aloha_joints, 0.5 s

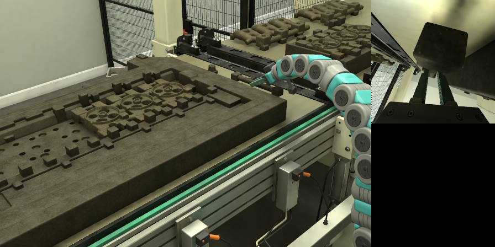R joints 13 5 6 15 1 16 -28, 718 -205 241, 83 -11 -55, -1 98 -20, 20. Torso joints 212. Camera -281 972 917, 68 -55 -49, -65 -76 -5
[0.220, 0.094, 0.100, 0.261, 0.022, 0.280, -0.496, 0.25, 0.212]

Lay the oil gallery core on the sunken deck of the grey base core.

[0.204, 0.096, 0.105, 0.246, 0.029, 0.292, -0.507, 0.00, 0.212]
